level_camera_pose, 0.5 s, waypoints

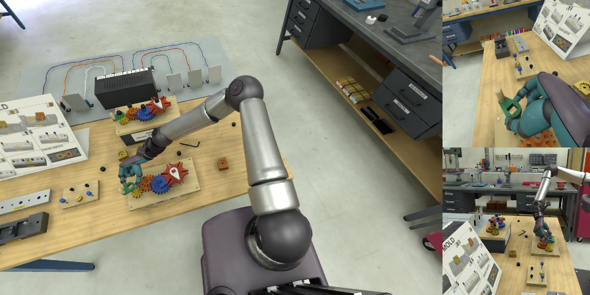R -353 729 290, -13 71 -69, -98 0 19, 17, tips 15 24 124, 15 68 125, 6 45 63, -10 43 56, -22 42 51. Base. Camera 837, 0 85 53, 100 0 0
R412682323487571431402500519017t500500500i500500500m500500500r500500500l500500500 B500500500

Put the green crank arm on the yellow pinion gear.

R412684323487570429402501518002t501516496i502487497r500499500l501499501
